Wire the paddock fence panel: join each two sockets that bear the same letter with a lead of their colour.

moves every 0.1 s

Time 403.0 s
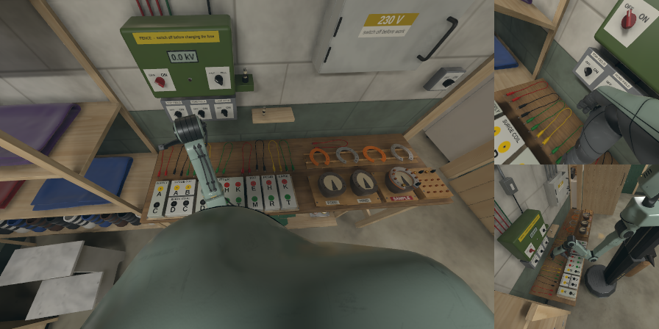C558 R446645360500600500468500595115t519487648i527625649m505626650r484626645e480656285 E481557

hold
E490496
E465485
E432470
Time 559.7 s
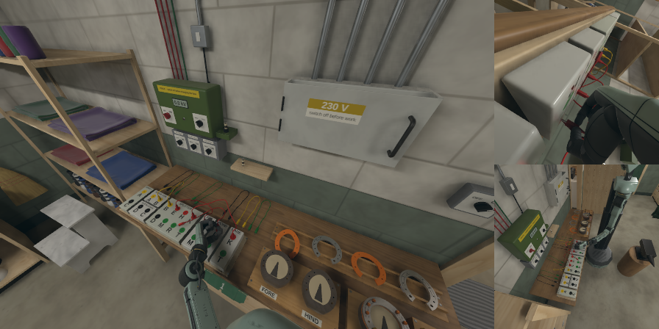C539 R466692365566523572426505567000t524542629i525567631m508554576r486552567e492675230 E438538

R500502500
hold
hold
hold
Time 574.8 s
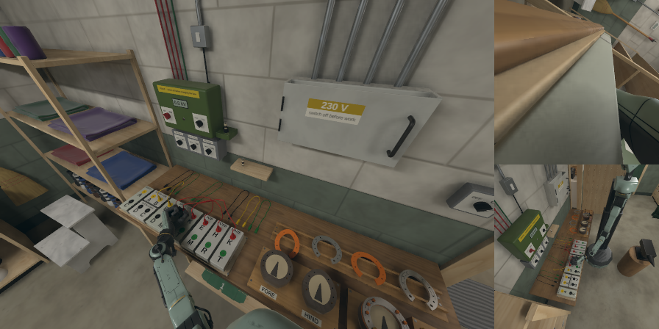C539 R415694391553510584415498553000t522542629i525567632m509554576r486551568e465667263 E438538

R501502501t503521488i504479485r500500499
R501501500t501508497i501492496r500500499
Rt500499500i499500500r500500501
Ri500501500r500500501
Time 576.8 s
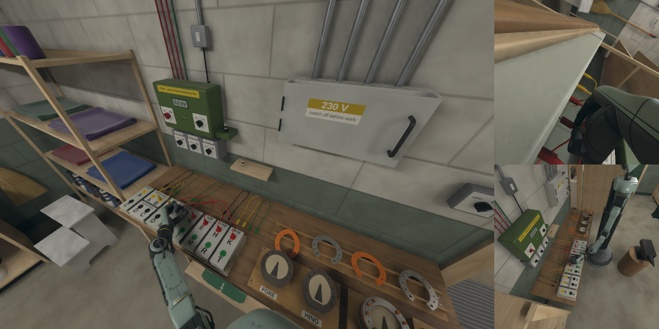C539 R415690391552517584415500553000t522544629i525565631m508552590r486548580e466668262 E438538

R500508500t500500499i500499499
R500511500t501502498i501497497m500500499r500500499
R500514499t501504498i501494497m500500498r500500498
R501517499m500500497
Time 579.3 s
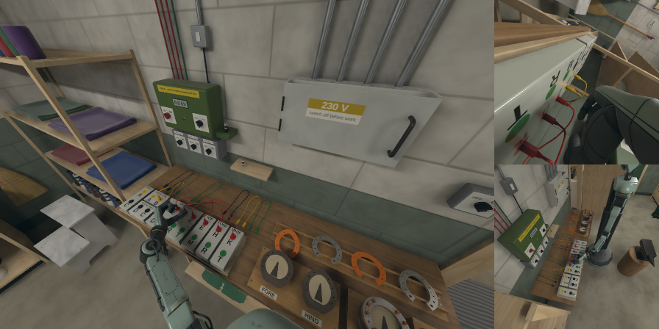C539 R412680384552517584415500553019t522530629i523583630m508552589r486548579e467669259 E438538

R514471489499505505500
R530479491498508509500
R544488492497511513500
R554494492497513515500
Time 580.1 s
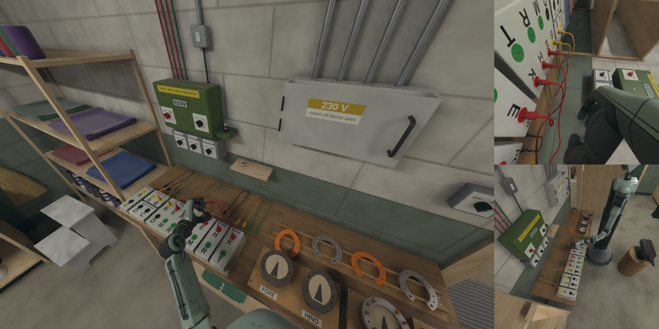C539 R455673375562551559445475580019t522530629i523583630m508552589r486548579e481673249 E438538

R563499493495517519500
R564499493495517519500
R563500493495517518500
R564501493495517519500
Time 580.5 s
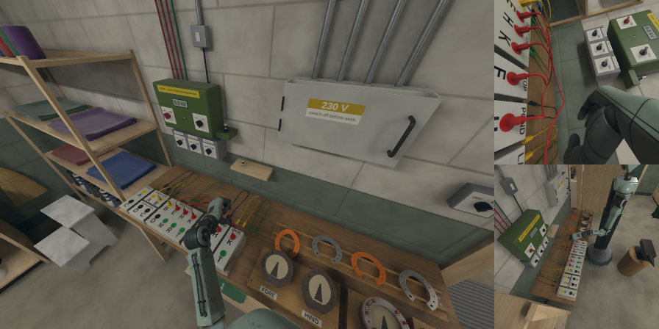C539 R483674371556573539475470592019t522530629i523583630m508552589r486548579e486674247 E438538

R564500493496517519500
R563500493496516518500
R563500494495516517500
R562500494495515517500
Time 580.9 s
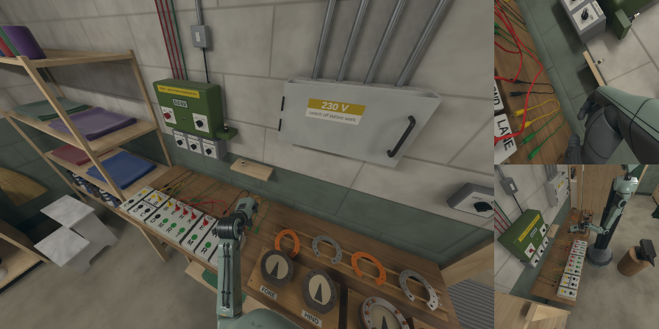C539 R511675368539589522506474596019t522530629i523583630m508552589r486548579e490674250 E438538

R561501493496515517500
R562502492496515516500
R562502493496514515500
R557508494497511512500
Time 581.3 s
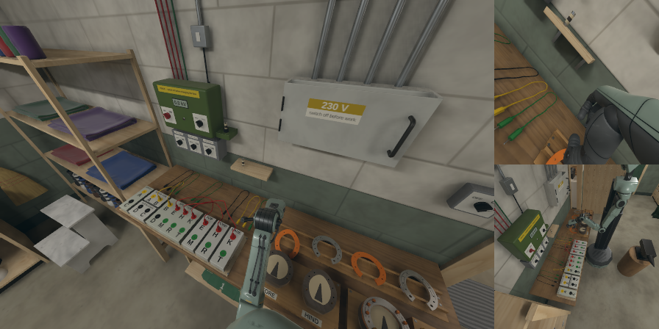C539 R537676364519598510532484593019t522530629i523583630m508552589r486548579e498671258 E438538

R549516495498508509500
R538525497498505505500
R530531499499503502500
R523532500
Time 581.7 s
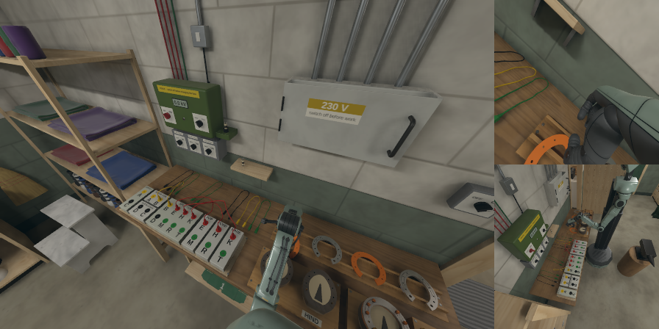C539 R553688362511599507539490591019t522530629i523583630m508552589r486548579e504670260 E438538

R518530501
R513523501
R507514500
R503507500
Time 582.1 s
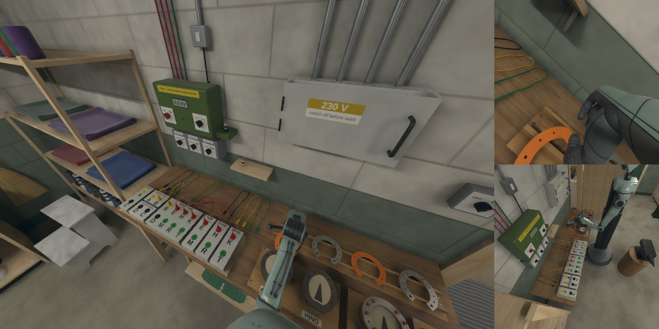C539 R558697363511599507539489591019t522530629i523583630m508552589r486548579e505671258 E438538

hold
hold
R500504500
R500510500501499501500
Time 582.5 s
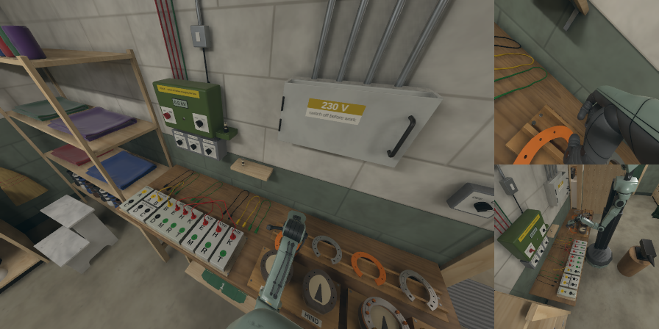C539 R559698363512599507539489591019t522530629i523583630m508552589r486548579e505671258 E438538

R499515500501498502500
R500517500501499502500
R500515500
R500511500500500501500
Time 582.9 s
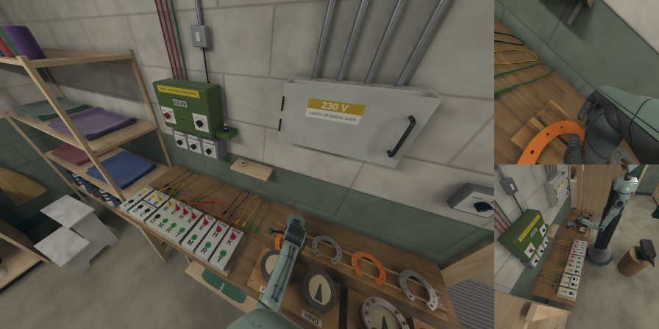C539 R558705363509599508538489592019t522530629i523583630m508552589r486548579e505671256 E438538

R499507500
R500504500
R500502500
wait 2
Rt500503500i500497500
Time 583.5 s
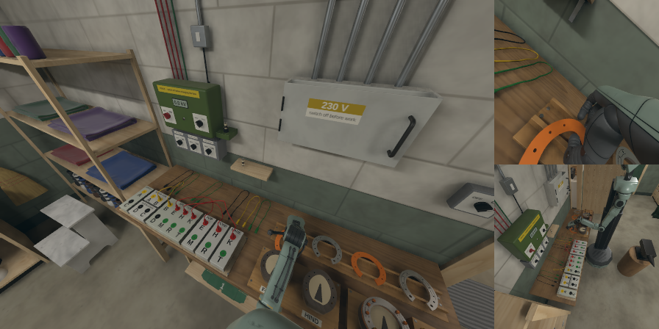C539 R558707363508599508538489592019t522530629i523583630m508552589r486548579e505671256 E438538

Rt500505500i500495500
hold
Ri501495500
Ri501495500
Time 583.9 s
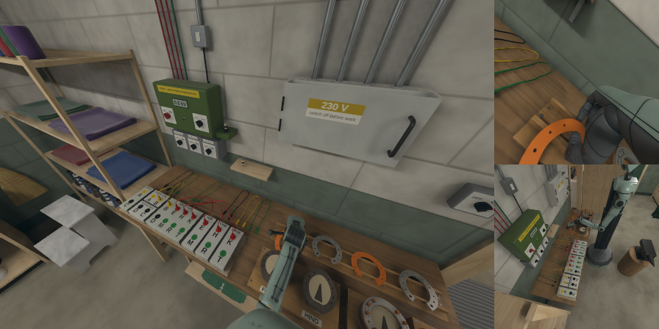C539 R558707363508599508538489592011t522534629i524577630m508552589r486548579e505671256 E438538

Rt500501500i501495500
Rt500502500i500495500
Rt500503500i500495500
Rt500502500i500498500
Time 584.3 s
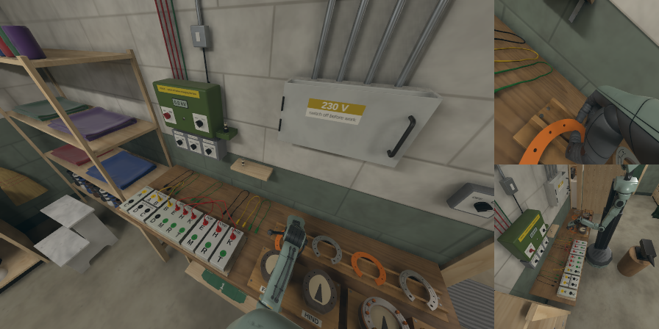C539 R558707363508599508538489592007t522536629i524572631m508552589r486548579e505671256 E438538

Rt500502498i500497498m500500499r500500499
Rt501506497i501494496m500500496r500500496
Rt501509496i502491495
Rm500500496r500500496
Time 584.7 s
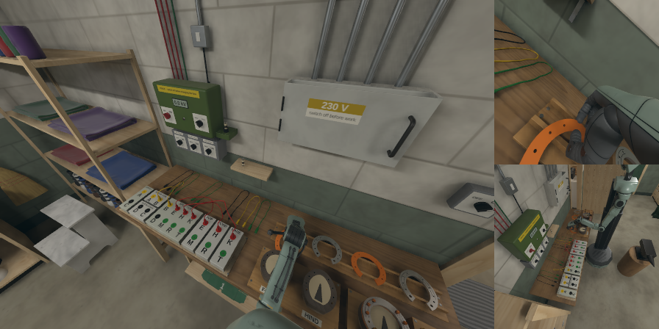C539 R558707363508599508538489592006t522537628i524571630m508552586r486549576e505671256 E438538

R500500501498500501500t501510497i502491496m500500496r500500497
R501499503496501503500m500500496r500500497
R503498505494502504500i501491496m500500496r500501497
R505499507492503504500t501510496m500500496r500501497
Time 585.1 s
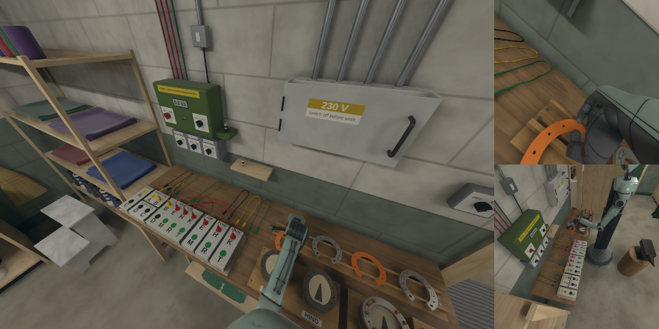C539 R559706364504600501540498592005t522537629i524570630m508552581r486549572e507670260 E438538

R507500510491503505500
R508501513492503505500m500500497r500501497
R511502515493502504500
R511503515494502503500m500501498r500501498
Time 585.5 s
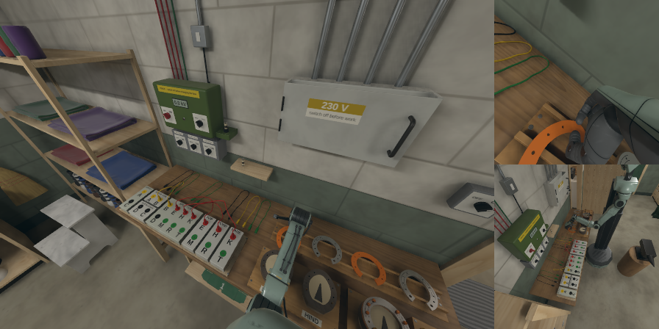C539 R563707369496599488543513589006t522536630i525569629m508552577r486550569e514664272 E438538

R511502516495502502500t501512494i501494497r500502498
R509503513497501502500m500501499
R506502509
R505500508500500499500
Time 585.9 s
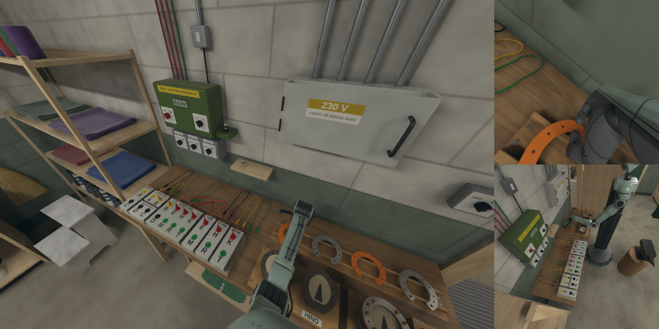C539 R566708374494598484544517588006t523537629i524569629m508554576r486552567e518659280 E438538

R502503503
R501501502
R500500500501500500500
hold
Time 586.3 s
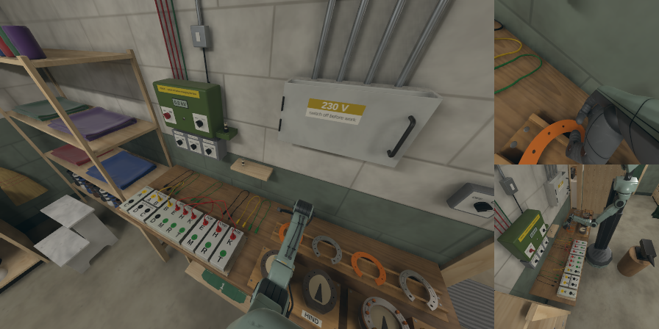C539 R566709374494598484544517588006t523537629i524570630m508554576r486552567e519658281 E438538

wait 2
Rt501506498i501496499
R500500500t501500500i500499500
Rt500499500i500501500
hold
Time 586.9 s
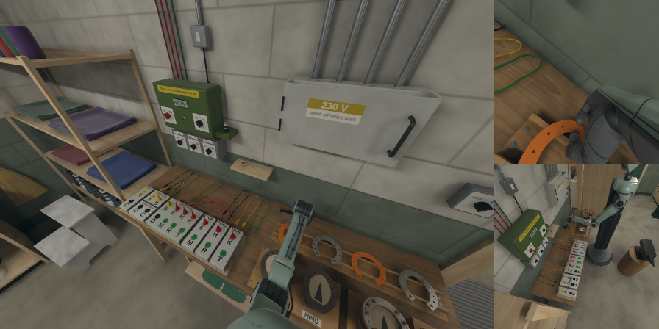C539 R566709374494599484544517588007t523536629i524571630m508554576r486552567e518659281 E438538

Rt500499500i500501500
Rt500498500i500502500
Rt500494500i499506500m500500501r500500501
Ri499508500m500499506r500498505
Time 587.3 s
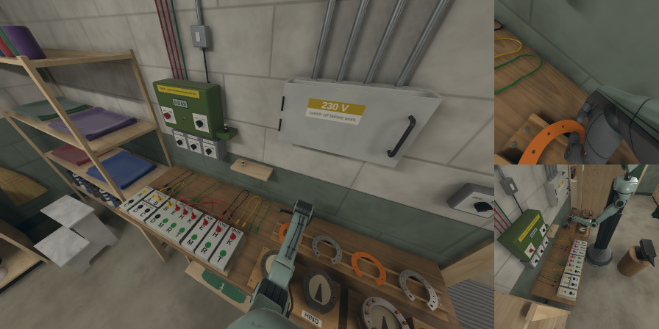C539 R566709374494599484544517588013t523532629i524575630m508554577r486552568e518659281 E438538

Rt500498499m500500507r500496508
Rt499501500m500500507r500497508
Rt500502500m500500507r500499506
Rm500499506r500500505
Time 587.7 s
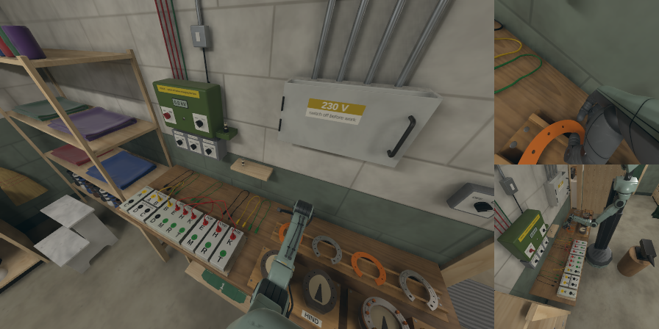C539 R566709374494599484544517588016t522532629i523579630m508553587r486549577e518659281 E438538

R500498500
R500497500m500500502
R499492500
R497486499502499498500
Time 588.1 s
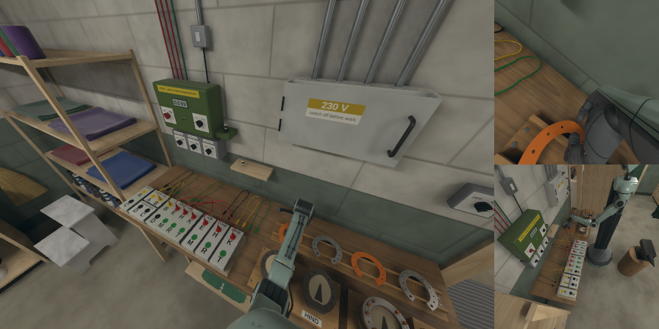C539 R566706374495599485544516588015t523532629i523580630m508552589r486549579e518659281 E438538

R493478498504497495500
R488472497506495493500
R487473497507495492500
R489481497506496494500
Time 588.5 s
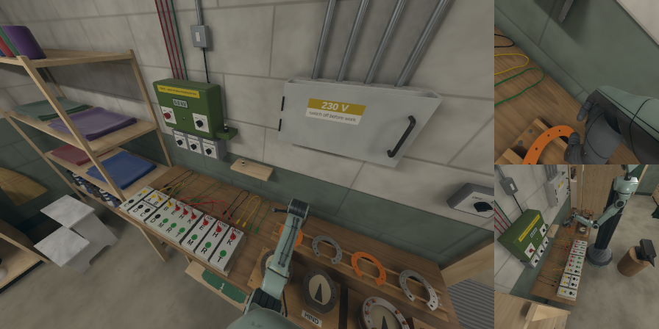C539 R562695374506600494539503592015t523532629i523580630m508552589r486549579e514663276 E438538

R493489499504497496500
hold
hold
hold
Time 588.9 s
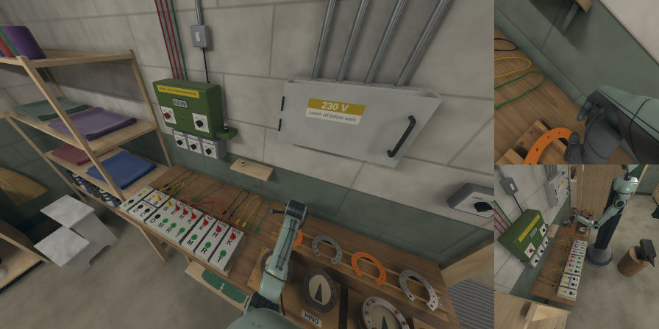C539 R561693374509600497538500593015t523532629i523580630m508552589r486549579e512664273 E438538

hold
R494498501500498501500t500501500
R485496503499495501500t500506498i501495499m500500499r500500499
R473493506499490501500t500502500i500499501m500500501r500500501
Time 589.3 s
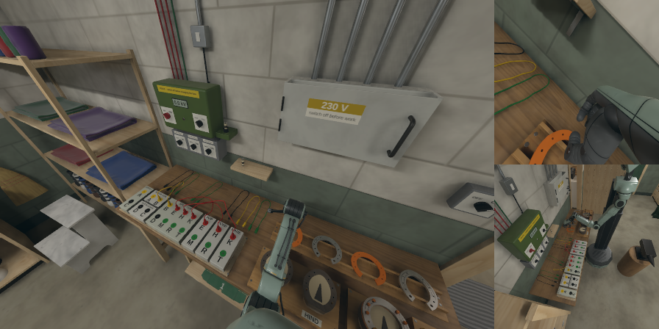C539 R556692375508600496532501595011t523535628i524577630m508552589r486549579e511664274 E438538

R461490509498486501500t500504498i500497499m500500499r501500500
R452488510497482501500t500510496i501491496m500500497r500500497
R445486512497480502500t500499500i500499500m500500501r500499500
R442485512497479503500i499503502m500500502r500500501
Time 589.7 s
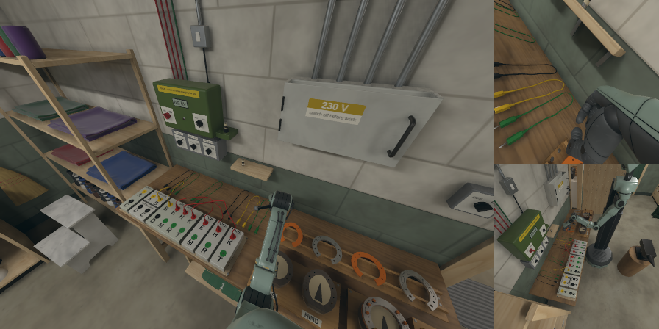C539 R534687379508600494505505600005t523539627i524573629m508552589r487548578e508663277 E438538

R442484513497478503500i499506503m500500502r500500502
R442484513497478503500
R442485513498479503500
R446489511498480502500
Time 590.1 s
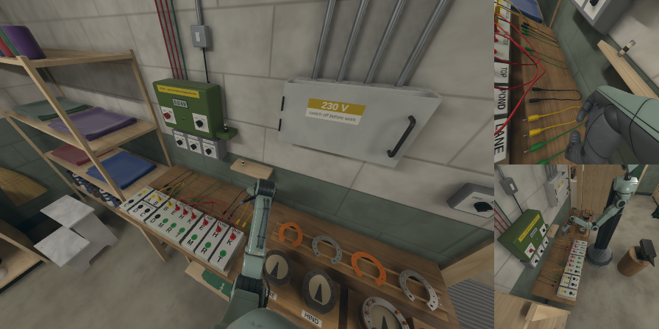C539 R508680385507600493472509596011t523535628i523578631m508552590r487548580e503659285 E438538

R451494510497482502500
R462505507498486502500
R474518503499491502500
R485531500500496502500
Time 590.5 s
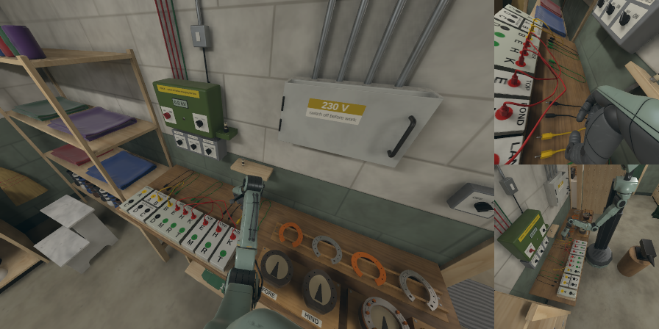C539 R493685387507599491454511588011t523535628i523578631m508552590r487548580e498657289 E438538

R494537498500499501500
R498537496
R499532497
R499523498
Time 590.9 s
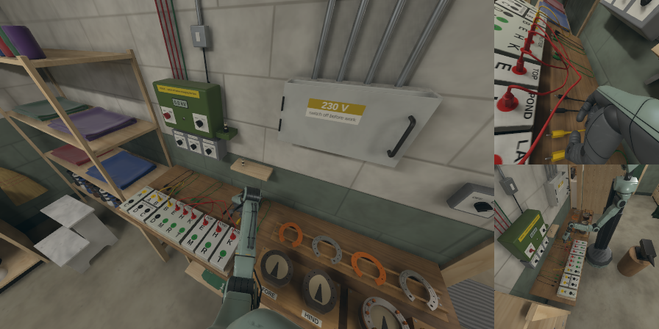C539 R492700386506599491454511588011t523535628i523578631m508552590r487548580e497660285 E438538

R499513498
R500506499
R500502499
R500500500
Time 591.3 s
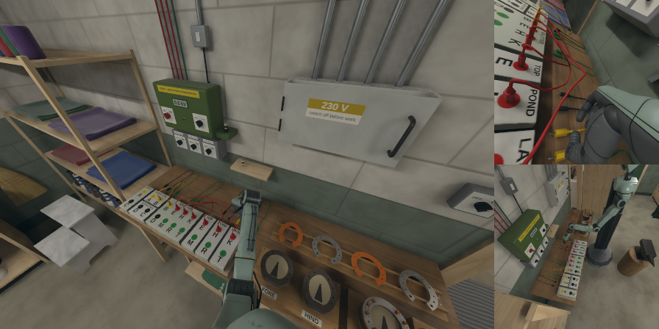C539 R491703386506599491454511588011t523535628i523578631m508552590r487548580e497661283 E438538

hold
hold
R499504498
R498510495501499500500
R497515492
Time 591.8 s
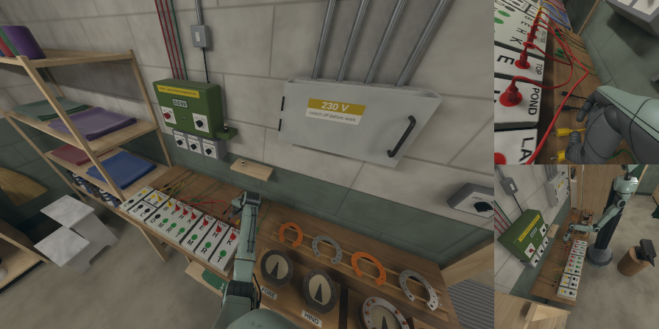C539 R491705385506599492453510588011t523535628i523578631m508552590r487548580e497662282 E438538

R496517492
R497515495
R499512498
R500509500
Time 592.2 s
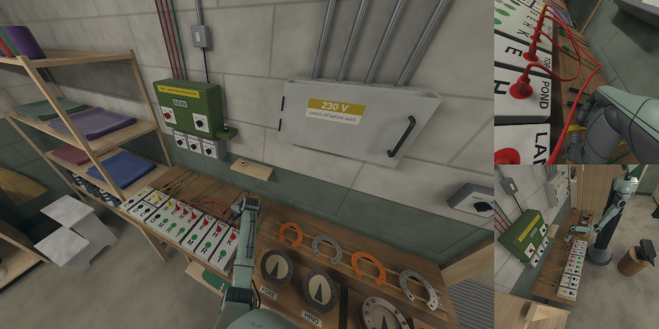C539 R490711383506599492453510588011t523535628i523578631m508552590r487548580e496664278 E438538

R501506500
hold
hold
hold
Rt499503501i500496500
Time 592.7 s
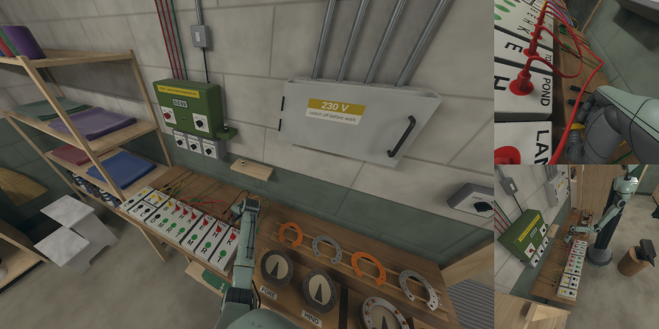C539 R490713383506599492453510588011t523535628i523578631m508552590r487548580e496664278 E438538

Rt499504501i500495500
Rt500504500i501495500
Rt500503500i500495500
Ri500495500
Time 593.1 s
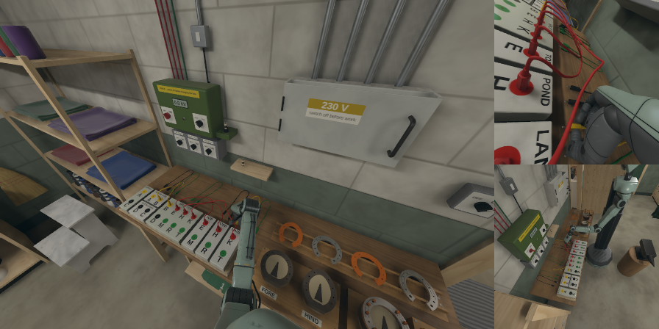C539 R490713383506599492453510588004t522539629i524572631m508552590r487548580e496664278 E438538

Ri500495500
Rt500503500i501494500
Rt501504497i501495497
Rt502515492i503487491m500500497r500500497
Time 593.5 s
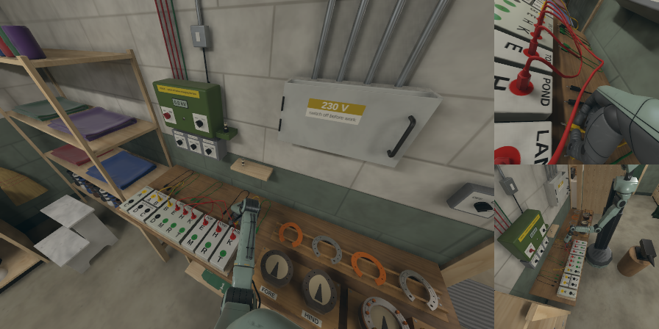C539 R490713383506599492453510588000t522540629i525568631m508552590r487548580e496664278 E438538

Rt504524485i505479484m500499496r500500496
Rt503525484i505477482
R500498500t503527484i505474482m500500496r500500497
R500493500m500500496r500500497
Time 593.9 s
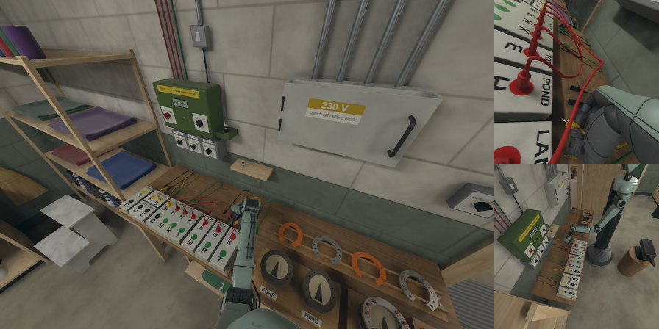C539 R490713383506599492453510588000t523542628i525568631m508552585r487548575e496664278 E438538

R502487500m500500496r500500497
R505479500500501499500i506474480m500500496r500501497
R509469501501502499500m500500496r500501497
R513461501504504498500
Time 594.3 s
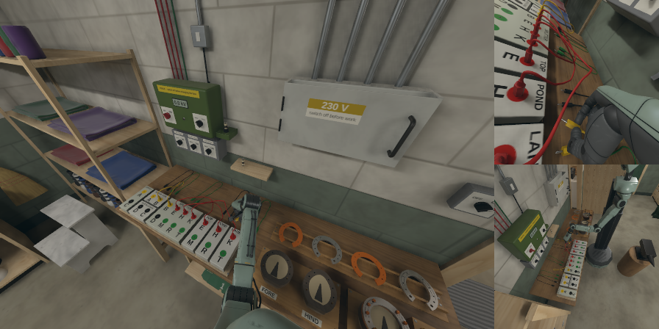C539 R492703383507600493454509589000t523543628i524567632m508552580r487549571e497663279 E438538

R517456500507507497500m500501497r500501497
R516451498508508494500
R511447495509507490500
R503444491510504486500m500501499r500502498
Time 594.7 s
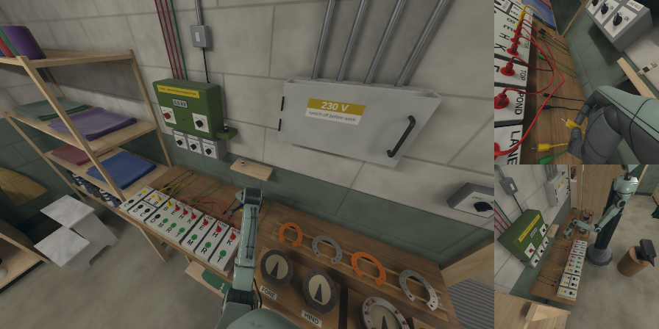C539 R499681383516599505465501594000t523543629i524567632m508553577r487550569e496664278 E438538

R495441487509500483500
R490439483507497480500
R488439481507496479500
R485442478508497477500
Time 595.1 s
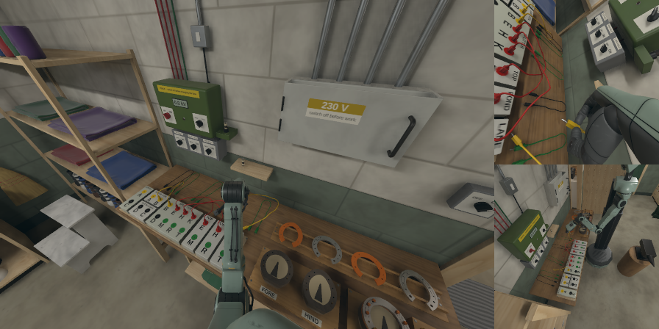C539 R497654376542589519462498593000t523543629i524567632m508554576r487552567e490664279 E438538

R483445474508498475500
R481447470509499474500
R481449468510500474500
R484454471509501477500
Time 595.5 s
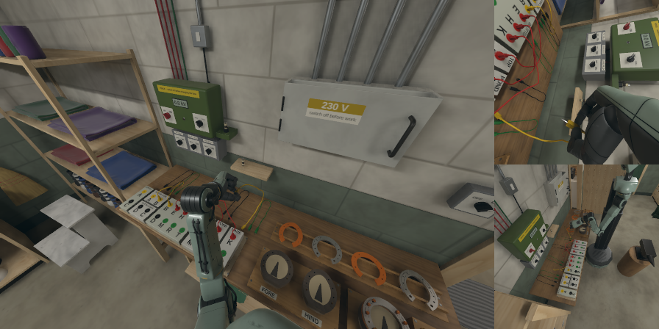C539 R491629364571563532460498592000t523543629i524567631m508554576r487552567e478664277 E438538

R488460479506501482500
R492464488504501487500
R496466496502500492500
R498462499502500493500
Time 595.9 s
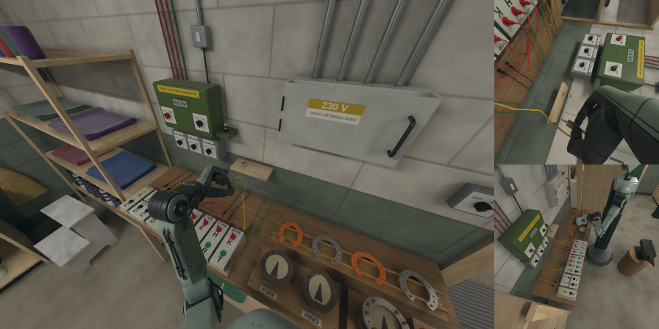C539 R488612358582545536460499592000t523543629i524567631m508554576r487552567e469661280 E438538

R497452497504501489500
R493446493506502486500
R489444489506502485500
R487451486505502487500
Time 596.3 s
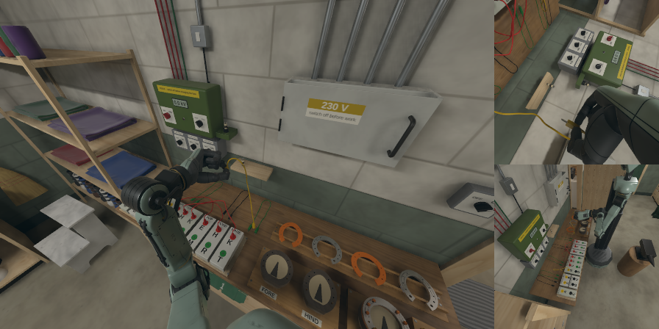C539 R486588355589527537462499592000t523543629i524567631m508554576r487552567e458651289 E438538

R485466483503503491500
R483482481502504495500
R482493480501504497500
R481499480500504499500
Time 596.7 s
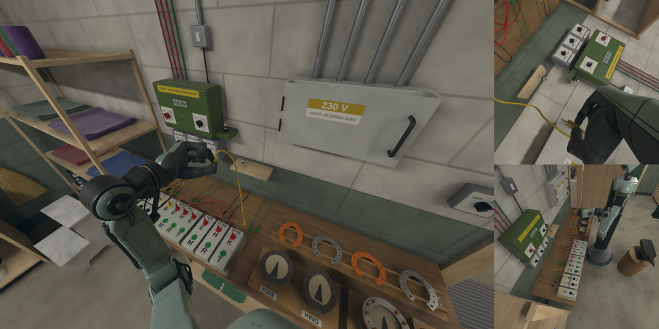C539 R479578346593517533466500594000t523543629i524567631m508554576r487552567e446647287 E438538

R481501479500504500500
R481501479500504500500
R482500480500504500500
R483500480500504500500
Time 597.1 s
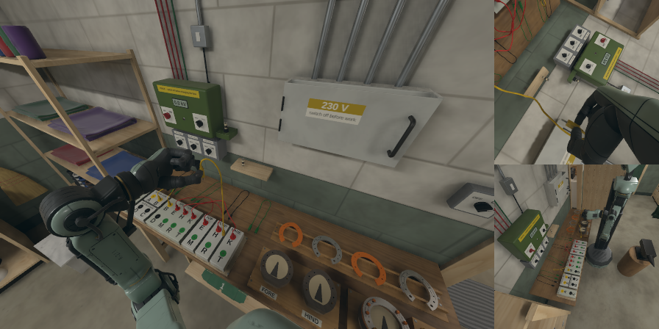C539 R470578337594517528471499596000t523543629i524567631m508554576r487552567e439647279 E438538

R483500481500504500500
R485500484500503500500
R488500487500503500500
R492500491
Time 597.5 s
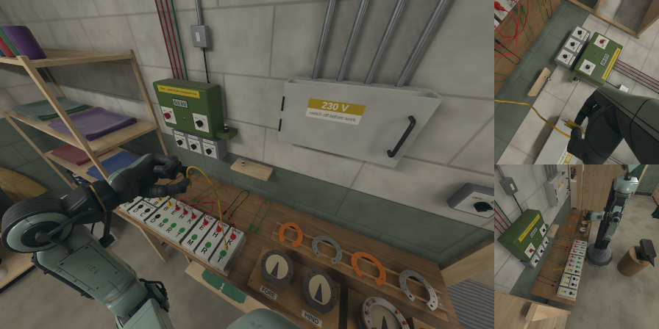C539 R464578329596517524476499597000t523543629i524567631m508554576r487552567e434647274 E438538

R495500495
R498500498
hold
R500500500500501500500
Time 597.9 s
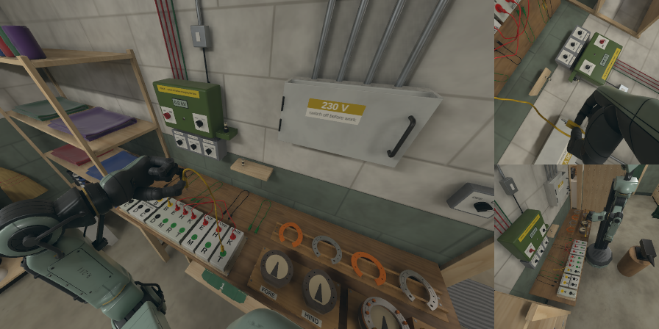C539 R462578328596517523477499597000t523543629i524567631m508554576r487552567e433646273 E438538

hold
hold
hold
B504500500
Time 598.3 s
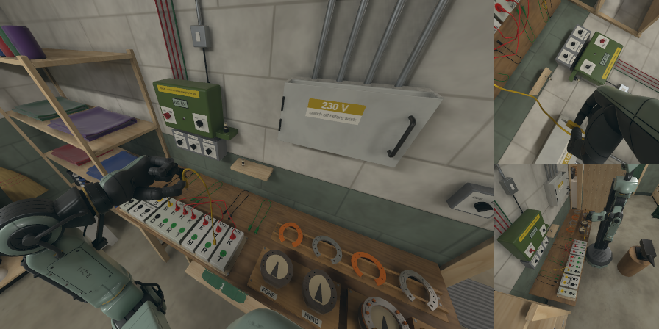C539 R462578327596517522477499597000t523543629i524567631m508554576r487552567e433646273 E438538

B512500500
B520500499
B528500499
Rt503526484i506474479 B535500499
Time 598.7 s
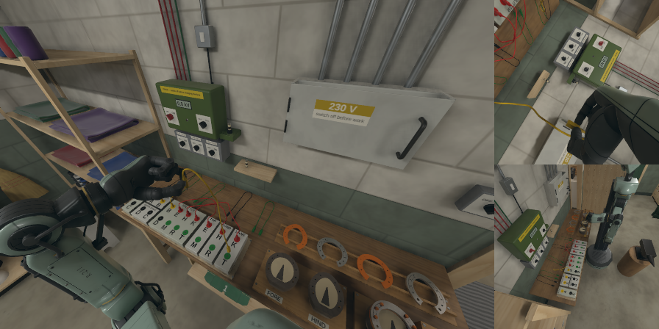C539 R462578328596517523477499597000t523543629i524567631m508554576r487552567e432646273 E438538

B542500499
B548500499
R499500500 B552500499
B556500499
